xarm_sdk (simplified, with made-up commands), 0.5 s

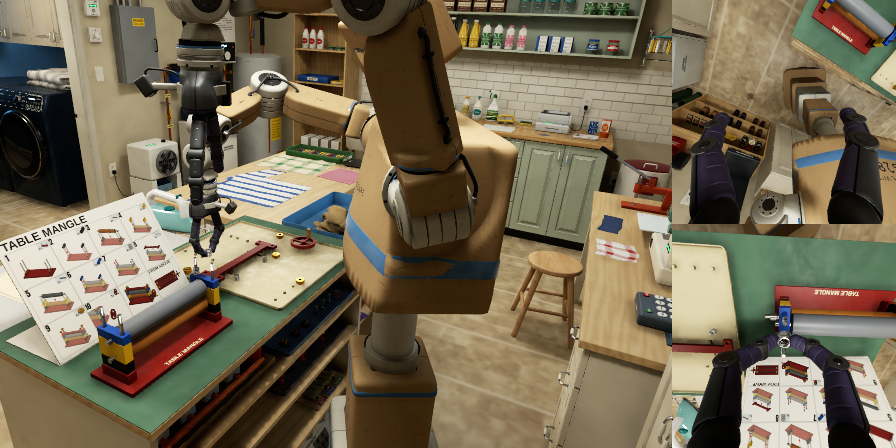R 444 -179 211, 1 0 -100, 50 87 1, 11, tips 0 -14 145, 0 13 146. L 340 231 521, 0 0 -100, 0 -100 0, 126, tips 0 75 146, 0 -74 147. Base. Camera 193 896 725, -5 -92 -38, -100 4 4
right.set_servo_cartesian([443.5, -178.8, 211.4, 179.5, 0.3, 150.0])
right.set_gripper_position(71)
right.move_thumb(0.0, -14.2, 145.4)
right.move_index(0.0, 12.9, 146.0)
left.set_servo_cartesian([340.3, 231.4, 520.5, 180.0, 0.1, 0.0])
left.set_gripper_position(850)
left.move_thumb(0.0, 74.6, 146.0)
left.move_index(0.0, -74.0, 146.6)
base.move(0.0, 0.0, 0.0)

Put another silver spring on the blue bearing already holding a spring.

right.set_servo_cartesian([434.6, -171.4, 183.8, 179.5, 0.2, 150.0])
right.set_gripper_position(0)
right.move_thumb(0.0, -5.2, 141.7)
right.move_index(0.0, -1.0, 140.0)
left.set_servo_cartesian([340.0, 231.7, 520.5, 179.9, 0.1, 0.0])
